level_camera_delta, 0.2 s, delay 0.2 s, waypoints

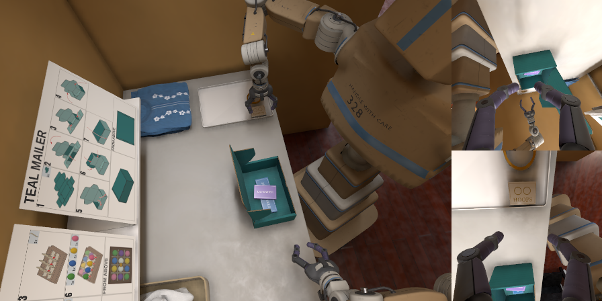R 69 1015 715, 7 100 -6, 100 -6 8, 77, tips 0 -49 147, 0 44 147. L 167 963 137, -25 70 67, -97 -17 -18, 26, tips 0 21 146, 0 -21 147. Base. Camera 1942, -8 89 46, 100 9 0

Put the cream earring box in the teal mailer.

R486540567506492508505t500499500i500505500 L500500500t500500500i500500500 B500500500
